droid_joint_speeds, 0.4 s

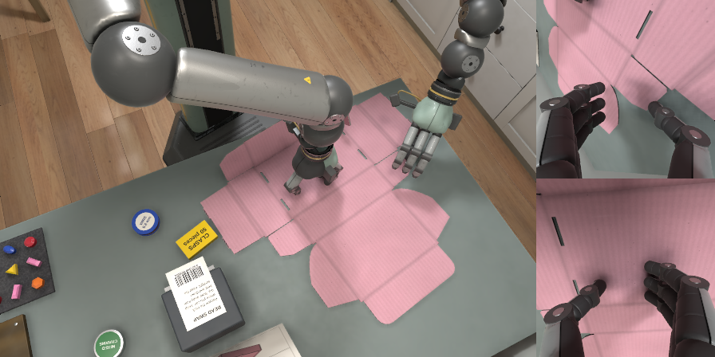R joints 81 15 -112 82 -65 -5 67, 521 -67 20, 0 1 -100, 1 100 1, 50, tips 0 -36 145, 23 33 146, 0 32 146, -23 33 146. L joints 72 43 -104 84 -29 5 65, 617 136 41, 28 -54 -80, -36 71 -61, 58, tips 0 40 145, 23 -35 147, 0 -35 147, -23 -35 147. Torso joints 800. Base. Camera 769 -357 835, -34 24 -91, 58 81 0

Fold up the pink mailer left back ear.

[0.00, 0.00, 0.00, 0.01, 0.00, 0.00, 0.00, 0.72, 0.000, 0.000, 0.000, 0.000, 0.000, 0.000, 0.000, 0.000, 0.000, 0.000, 0.000, 0.000, 0.03, 0.03, 0.02, 0.07, -0.03, -0.02, 0.02, 0.55, 0.000, -0.005, 0.001, 0.000, 0.000, 0.000, 0.000, 0.000, 0.000, 0.000, 0.000, 0.000, 0.000, 0.000, 0.000, -0.002]
